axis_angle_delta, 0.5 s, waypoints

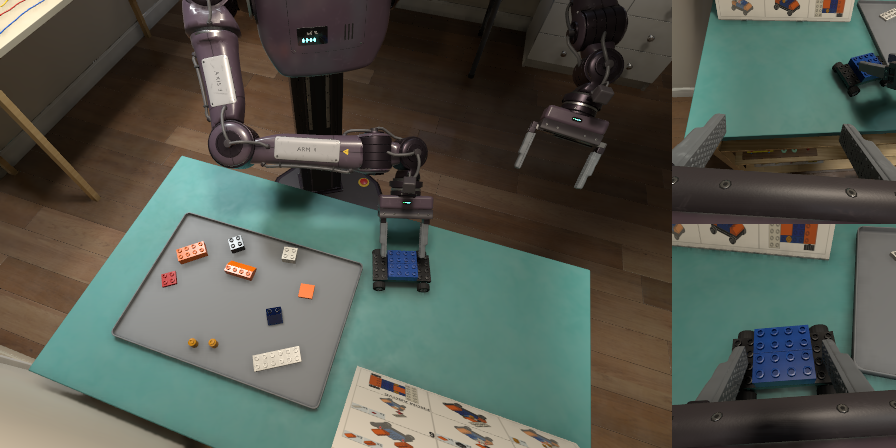R 550 84 74, 78 -18 -60, -23 -97 0, 72. L 493 392 200, 61 -46 -64, -61 -80 0, 110. Base. Camera 883 -130 807, -50 10 -86, 20 98 0

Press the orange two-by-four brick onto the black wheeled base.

right position: -4.8 -17.9 1.3; rotation: 0.02 0.24 0.97 8.8; gripper: 7.6
left position: 0.0 -0.1 0.0; rotation: 0.92 0.39 -0.03 0.1
base: 0.0 0.0 0.0
